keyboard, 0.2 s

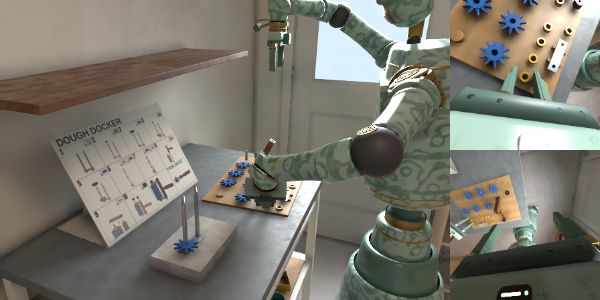R 188 191 1360, 0 100 0, 36 0 93, 110. L 114 528 944, 7 77 63, 99 0 -11, 32. Base. Camera 552, 0 36 93, 100 1 0

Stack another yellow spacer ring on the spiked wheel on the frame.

L> d1 w1
